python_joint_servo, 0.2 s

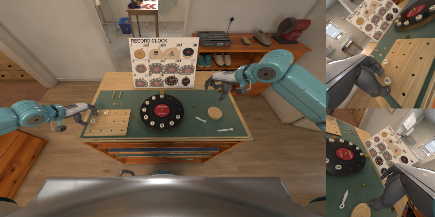R joints 49 57 -40 119 62 -73 18, 472 -234 176, 1 0 -100, 86 51 1, 47, tips 15 5 124, 15 89 124, 6 43 74. L joints 61 87 -87 115 61 -27 20, 405 381 55, 0 0 -100, -93 37 0, 44, tips 16 -17 124, 24 -76 125, 6 -76 125. Torso joints 365. Base. Head 0 55. Camera 121 0 550, 57 0 -82, 0 -100 0
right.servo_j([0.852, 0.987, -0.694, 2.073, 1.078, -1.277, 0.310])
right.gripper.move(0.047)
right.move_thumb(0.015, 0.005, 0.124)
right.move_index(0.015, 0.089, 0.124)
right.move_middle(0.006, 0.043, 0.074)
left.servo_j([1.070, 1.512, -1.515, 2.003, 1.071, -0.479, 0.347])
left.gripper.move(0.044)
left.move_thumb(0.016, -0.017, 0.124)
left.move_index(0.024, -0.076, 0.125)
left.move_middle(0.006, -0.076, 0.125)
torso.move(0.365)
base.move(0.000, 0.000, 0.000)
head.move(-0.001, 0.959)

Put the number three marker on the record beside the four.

right.move_middle(0.006, 0.044, 0.075)
left.servo_j([1.037, 1.483, -1.530, 1.971, 1.010, -0.442, 0.390])
left.gripper.move(0.037)
left.move_thumb(0.015, -0.021, 0.124)
left.move_index(0.024, -0.072, 0.125)
left.move_middle(0.006, -0.071, 0.125)
head.move(-0.004, 0.960)
